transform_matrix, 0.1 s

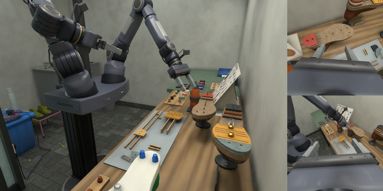R 317 -222 1202, 35 85 -41, 90 -42 -11, 110. L 575 40 1005, 59 -29 -75, -44 -90 0, 66. Base. Camera 728 -788 1249, -41 85 -33, 90 43 -2
right matrix: 0.265 0.899 0.348 0.317 0.326 -0.423 0.846 -0.222 0.907 -0.111 -0.405 1.202; gripper: 0.110
left matrix: 0.675 -0.439 0.593 0.575 -0.331 -0.898 -0.289 0.040 0.659 -0.001 -0.752 1.005; gripper: 0.066
base: 0.000 0.000 0.000

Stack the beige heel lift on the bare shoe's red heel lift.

right matrix: 0.264 0.900 0.348 0.317 0.327 -0.423 0.845 -0.221 0.907 -0.109 -0.406 1.203
left matrix: 0.623 -0.573 0.532 0.541 -0.434 -0.819 -0.375 0.009 0.650 0.003 -0.760 1.003
